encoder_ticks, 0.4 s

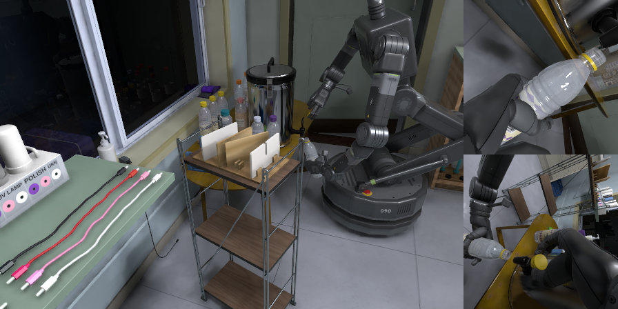R joints 41 23 -75 133 0 -80 -1, 353 25 597, 47 -14 -87, 27 96 -1, 24, tips 14 28 124, 24 66 125, 7 68 125, -10 43 56, -22 42 51. L joints 26 23 -73 51 10 43 113, 329 17 353, -15 -99 -7, -94 12 32, 25, tips 17 -20 125, 23 -73 127, 6 -48 117, -12 -53 118, -28 -90 109. Torso joints 98. Base. Camera 531 1556 1278, 13 -85 -51, -99 -12 -6
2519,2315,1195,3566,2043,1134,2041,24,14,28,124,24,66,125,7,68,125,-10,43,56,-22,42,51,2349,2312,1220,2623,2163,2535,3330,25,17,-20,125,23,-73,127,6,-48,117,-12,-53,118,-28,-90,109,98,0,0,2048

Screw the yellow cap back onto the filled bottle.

2587,2335,1191,3572,2236,1168,1926,9,15,47,118,22,60,124,6,56,121,-10,43,56,-21,42,51,2317,2347,1225,2672,2151,2558,3289,11,16,-27,125,23,-71,127,5,-44,114,-12,-50,117,-28,-89,109,98,0,0,2048
